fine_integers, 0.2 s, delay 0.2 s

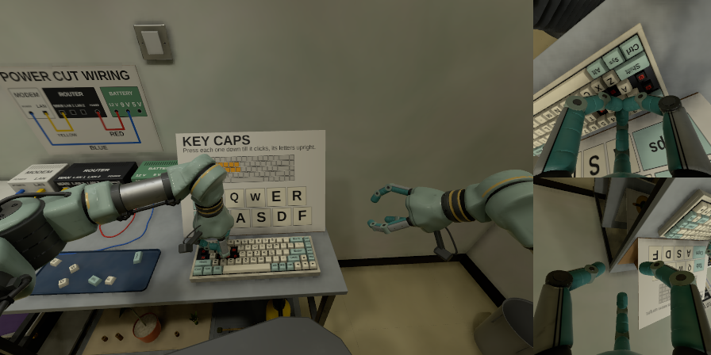R 394 -406 130, 65 27 -71, 26 80 54, 56, tips 0 -36 147, 31 18 147, -31 18 146. L 479 -4 32, 0 0 -100, 23 97 0, 0, tips 0 8 133, 7 -3 133, -7 -4 133. Base. Camera 108 -27 532, 77 -22 -60, -28 -96 0
39433,-40575,13015,5837,23720,5965,5591,0,-3595,14661,3122,1814,14652,-3096,1799,14631,47859,-422,3221,3636,31176,-30,0,0,843,13324,664,-338,13339,-687,-357,13346,0,0,0

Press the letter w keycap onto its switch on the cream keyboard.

39467,-40585,12989,5835,23722,5957,5568,0,-3603,14659,3111,1798,14652,-3098,1810,14625,48101,420,3980,3914,31113,-33,0,0,939,13220,572,-376,13185,-571,-342,13195,5,10,-3
